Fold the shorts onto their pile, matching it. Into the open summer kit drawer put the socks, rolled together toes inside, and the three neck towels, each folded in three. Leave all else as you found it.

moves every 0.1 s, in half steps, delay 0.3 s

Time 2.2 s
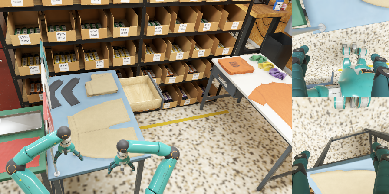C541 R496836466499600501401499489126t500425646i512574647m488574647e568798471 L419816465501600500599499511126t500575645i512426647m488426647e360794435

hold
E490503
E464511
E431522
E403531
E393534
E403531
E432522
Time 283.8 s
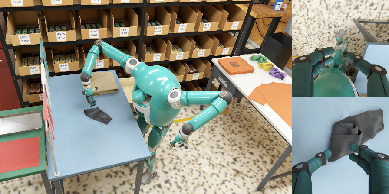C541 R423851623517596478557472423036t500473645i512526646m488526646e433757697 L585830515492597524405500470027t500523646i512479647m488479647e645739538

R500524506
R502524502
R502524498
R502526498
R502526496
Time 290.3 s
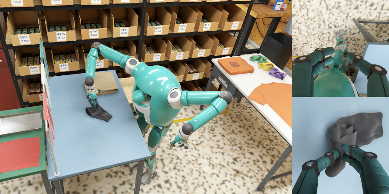C541 R429852618508599492573489433001t500491645i512509647m488508647e428759688 L585830515492597524405500470027t500523646i512479647m488479647e645739538

R509494489517496519500
R506496494
hold
hold
hold
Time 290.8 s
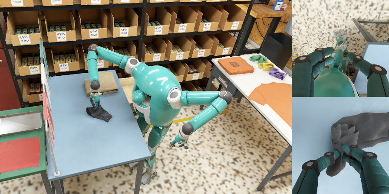C541 R432851615493600507575510435000t500491645i512508647m488508647e424758677 L585830515492597524405500470027t500523646i512479647m488479647e645739538

hold
hold
R506502498507498510500
R512502495513496517500
R513502491515496519500
R512504491515496519500
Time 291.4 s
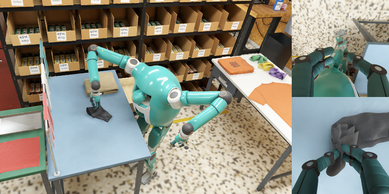C541 R432851616492599507575511435000t500491645i512508647m488508647e424758675 L585830515492597524405500470027t500523646i512479647m488479647e645739538

R512504493515496519500
R512504493515496519500
R512504493515496521500
R514504493517496521500
R513504491517496519500
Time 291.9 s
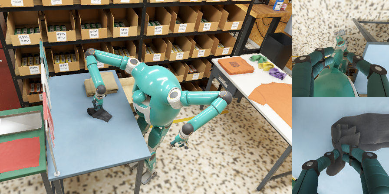C541 R435852614474595520574533441000t500491645i512508647m488508647e422760660 L585830515492597524405500470027t500523646i512479647m488479647e645739538

R511506491515496519500e508510429
R512508493513496519500
R512510493513494519500
R512514493515494519500
R512512493513496519500
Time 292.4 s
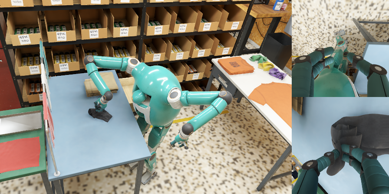C541 R438853612457584532568554450000t500491645i512508647m488508647e423764641 L585830515492597524405500470027t500523646i512479647m488479647e645739538

R514514493513496519500
R514514493513496519500e530518430
R514514493513496519500e538508424
R511512491511494519500e542504427
R510512495511496513500e535506442
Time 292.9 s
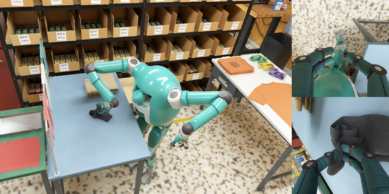C541 R441856610441571539559571460000t500491645i512508647m488508647e429771623 L585830515492597524405500470027t500523646i512479647m488479647e645739537

R506510498507498510500e526506460
R506512498504498508500e518512473
R504510496504498508500
hold
R502502500
